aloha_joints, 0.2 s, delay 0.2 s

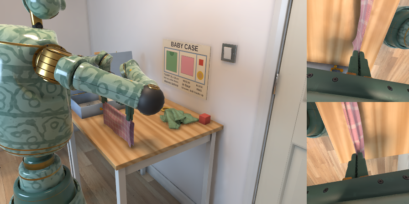R joints 73 50 -75 130 -143 120 -54, 357 -187 143, -6 0 -100, 100 1 -6, 2. L joints 71 26 -74 121 122 -132 48, 356 73 143, -7 0 -100, -100 1 7, 2. Torso joints 299. Base. Camera -112 -1049 592, 53 77 -36, 82 -57 0
[1.238, 0.454, -1.298, 2.115, 2.126, -2.307, 0.834, 0.02, 1.273, 0.868, -1.314, 2.268, -2.499, 2.086, -0.936, 0.02, 0.299, 0.000, 0.000, 0.000]

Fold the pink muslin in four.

[1.181, 0.428, -1.267, 1.957, 2.106, -2.306, 0.697, 0.00, 1.239, 0.822, -1.319, 2.111, -2.487, 2.061, -1.033, 0.00, 0.299, 0.000, 0.000, 0.000]
